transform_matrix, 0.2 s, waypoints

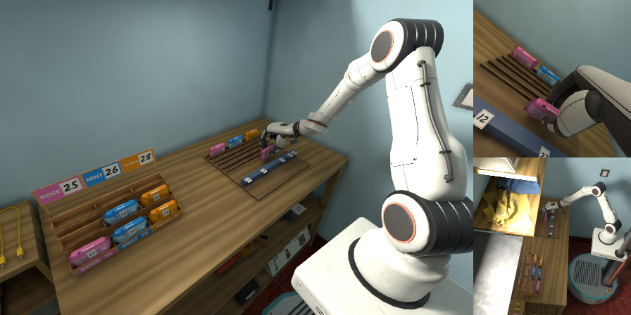R 692 -199 895, 26 5 -96, 95 19 26, 19, tips 22 46 176, 34 86 178, 9 87 178, -14 57 86, -30 57 78. Base. Camera 56 459 1493, 65 -48 -59, -57 -82 4
matrix: -0.192 0.946 0.261 0.692 0.981 0.186 0.045 -0.199 -0.006 0.265 -0.964 0.895; gripper: 0.019; thumb: 0.022 0.046 0.176; index: 0.034 0.086 0.178; middle: 0.009 0.087 0.178; ring: -0.014 0.057 0.086; little: -0.030 0.057 0.078
base: 0.000 0.000 0.000

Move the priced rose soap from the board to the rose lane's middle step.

matrix: -0.135 0.967 0.214 0.670 0.991 0.132 0.028 -0.105 -0.001 0.216 -0.976 0.914; gripper: 0.004; thumb: 0.023 0.057 0.173; index: 0.033 0.082 0.177; middle: 0.009 0.082 0.176; ring: -0.014 0.058 0.082; little: -0.030 0.059 0.073
